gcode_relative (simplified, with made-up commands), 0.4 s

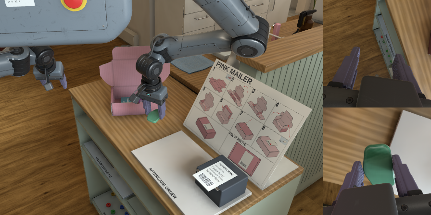R 261 -243 124, 14 -10 -99, -60 -80 0, 50. L 401 123 187, 50 -2 -87, -5 -100 0, 56. Base. Camera -698 -139 801, 82 -11 -56, -13 -99 1

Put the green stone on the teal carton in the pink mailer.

T1 G91 G1 X88.1 Y37.3 Z-2.7 A0.0 B-0.2 C13.3 S45.0
